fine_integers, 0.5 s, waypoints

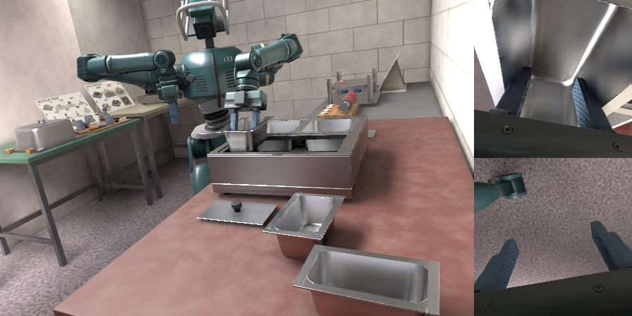R 344 -172 176, 0 0 -100, 100 -1 0, 86. L 670 35 152, 36 -22 -90, 50 86 -1, 49. Base. Camera 1636 -51 383, -96 6 -29, 10 99 -14
34387,-17177,17573,-22312,-22077,25,8589,67045,3531,15211,7017,26205,-1724,4928,0,0,0

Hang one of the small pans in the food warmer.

34395,-17155,17582,-22313,-22082,49,8589,66953,3432,10011,7027,26200,-1739,5471,4,-1,-1
